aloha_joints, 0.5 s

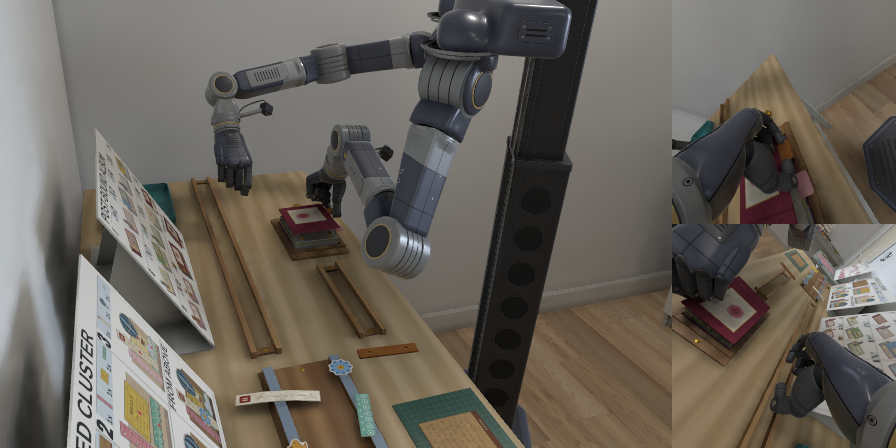R joints 3 76 -86 42 115 -78 -92, 525 54 92, 5 3 -100, -55 84 0, 20, tips 16 23 106, 17 72 107, 6 44 74, -10 40 66, -21 39 59. L joints 58 32 -109 119 26 -71 3, 323 8 42, 3 7 -100, -51 86 4, 16, tips 16 -22 106, 18 -62 108, 6 -43 69, -10 -41 61, -22 -40 56. Torso joints 589. Base. Camera 134 1258 639, 12 -89 -44, -99 -16 4
[1.007, 0.550, -1.899, 2.083, 0.446, -1.247, 0.051, 0.16, 0.016, -0.022, 0.106, 0.018, -0.062, 0.108, 0.006, -0.043, 0.069, -0.010, -0.041, 0.061, -0.022, -0.040, 0.056, 0.045, 1.331, -1.504, 0.729, 2.010, -1.353, -1.598, 0.21, 0.016, 0.023, 0.106, 0.017, 0.072, 0.107, 0.006, 0.044, 0.074, -0.010, 0.040, 0.066, -0.021, 0.039, 0.059, 0.589, 0.000, 0.000, 0.000]

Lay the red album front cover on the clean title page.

[1.011, 0.555, -1.907, 2.073, 0.454, -1.232, 0.041, 0.13, 0.016, -0.023, 0.105, 0.019, -0.058, 0.106, 0.006, -0.043, 0.069, -0.010, -0.041, 0.061, -0.021, -0.040, 0.056, 0.046, 1.331, -1.504, 0.729, 2.011, -1.353, -1.598, 0.20, 0.016, 0.023, 0.106, 0.016, 0.072, 0.107, 0.006, 0.044, 0.074, -0.010, 0.040, 0.066, -0.021, 0.039, 0.060, 0.589, 0.000, 0.000, 0.000]
